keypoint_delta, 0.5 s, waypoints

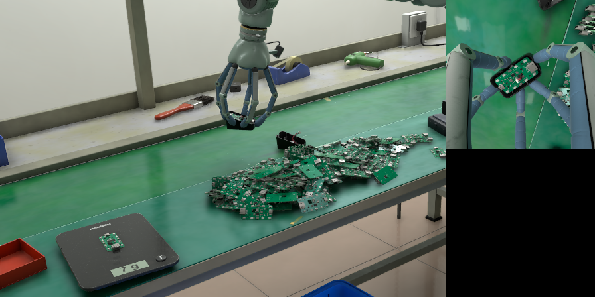R 5 455 1400, -20 98 5, -26 -1 -96, 36, tips 0 -33 191, 38 -12 191, 12 16 189, -12 16 189, -37 -12 191. Camera 549, -3 35 94, 100 8 0

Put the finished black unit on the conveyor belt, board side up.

R500516499495500486503500516t500514496i481503496m500496498r501497499l519502496
